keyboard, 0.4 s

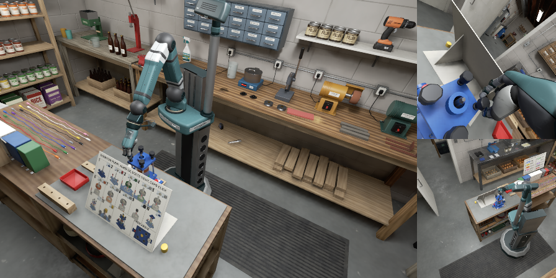R -315 772 818, -8 100 2, -26 0 -97, 4, tips 1 34 123, 25 61 125, 7 44 70. Base. Camera 1008, 6 61 79, 100 -9 0

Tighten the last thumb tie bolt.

> x4 thumb 5 0 -1 index -3 1 0
